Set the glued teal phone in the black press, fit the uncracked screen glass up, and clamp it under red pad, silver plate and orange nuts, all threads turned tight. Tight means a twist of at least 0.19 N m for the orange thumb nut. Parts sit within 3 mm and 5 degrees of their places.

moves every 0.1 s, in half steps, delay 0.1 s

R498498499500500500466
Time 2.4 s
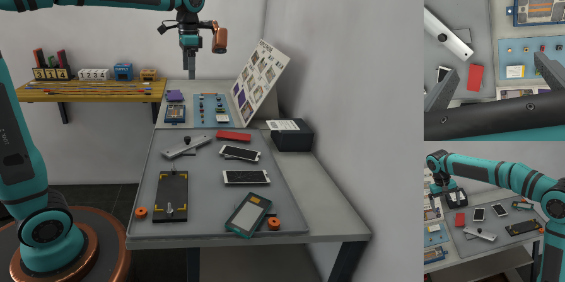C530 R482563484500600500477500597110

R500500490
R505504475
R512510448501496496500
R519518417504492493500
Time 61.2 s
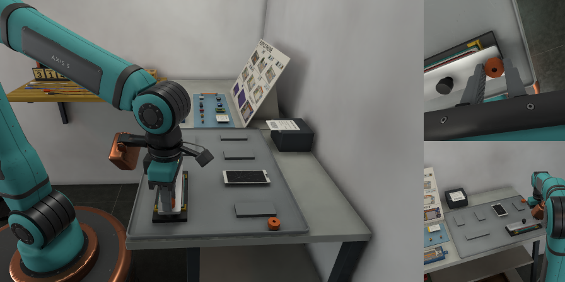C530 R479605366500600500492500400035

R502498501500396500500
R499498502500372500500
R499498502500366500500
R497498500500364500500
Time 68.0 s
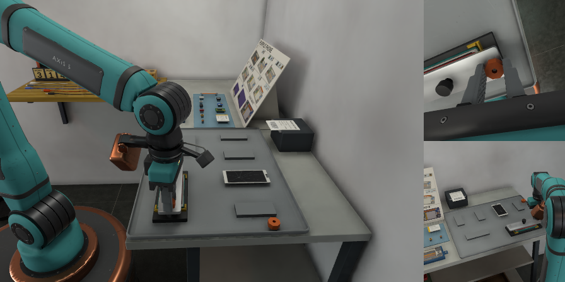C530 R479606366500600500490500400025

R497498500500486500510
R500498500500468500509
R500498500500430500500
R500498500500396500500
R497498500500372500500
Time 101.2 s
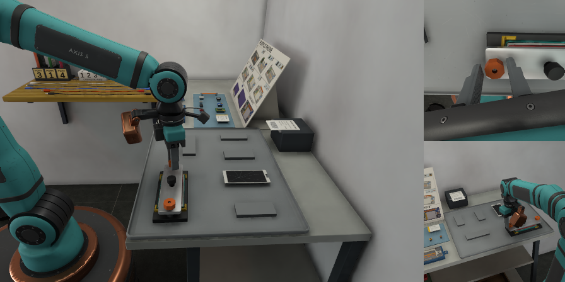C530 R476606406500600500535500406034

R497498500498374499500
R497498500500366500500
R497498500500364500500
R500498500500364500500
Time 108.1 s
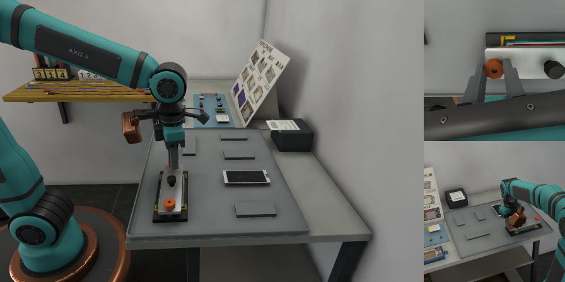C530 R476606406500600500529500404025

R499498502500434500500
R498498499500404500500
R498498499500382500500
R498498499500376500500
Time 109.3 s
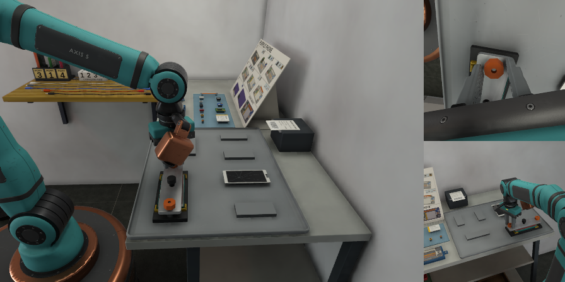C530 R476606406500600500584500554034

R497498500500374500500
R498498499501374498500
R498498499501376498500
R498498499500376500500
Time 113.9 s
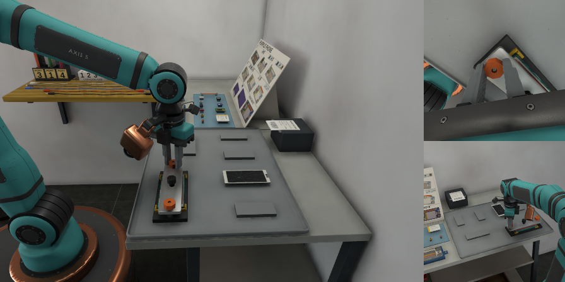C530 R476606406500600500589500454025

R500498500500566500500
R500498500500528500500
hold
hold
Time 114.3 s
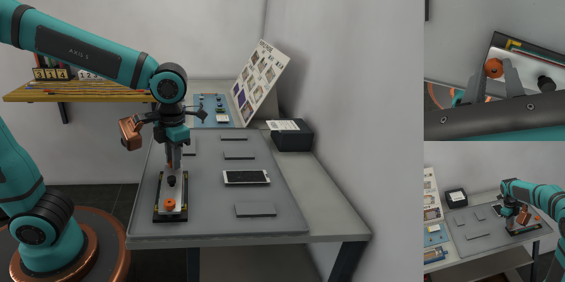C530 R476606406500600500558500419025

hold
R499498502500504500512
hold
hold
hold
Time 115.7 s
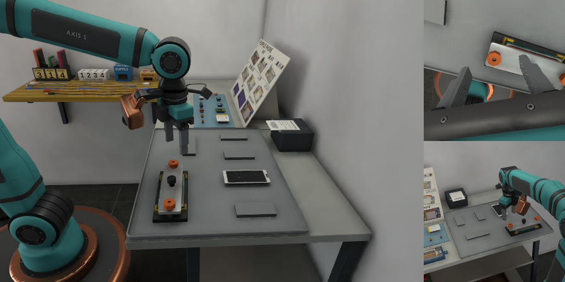C530 R480589407501600500557500418070

R556414520
R546440517
R533460514
R515480507
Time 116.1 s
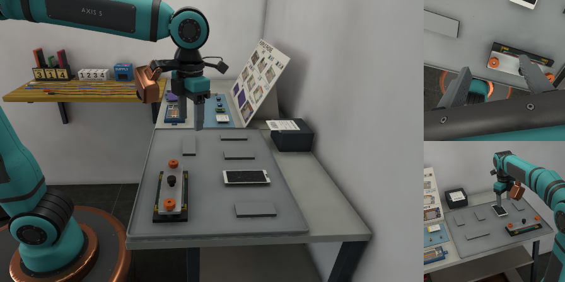C530 R488576411500600500556500417070

hold
hold
R500498500
hold
hold
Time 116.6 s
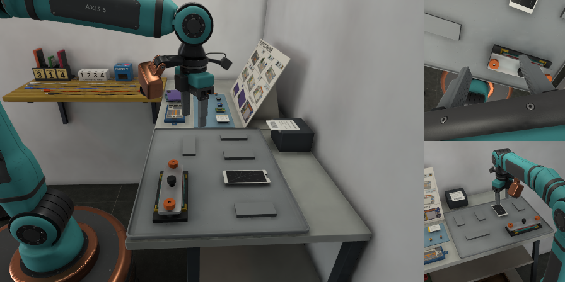C530 R490574411500600500556500417070

hold
hold
hold
hold
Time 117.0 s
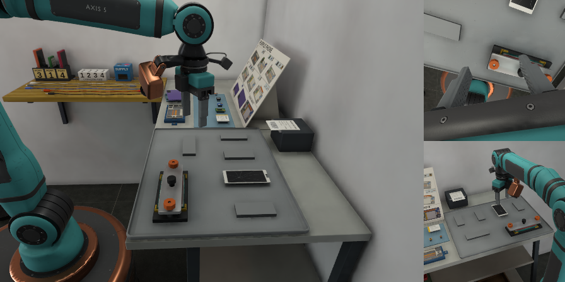C530 R490574411500600500556500417070

hold
hold
hold
hold
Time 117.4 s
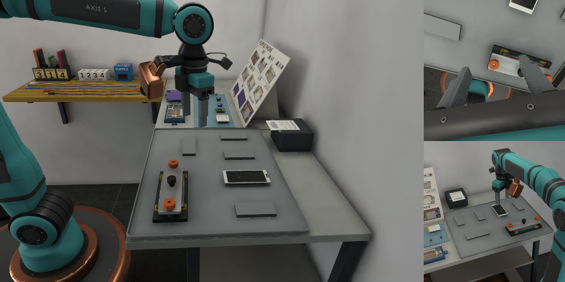C530 R490574411500600500556500417070

done
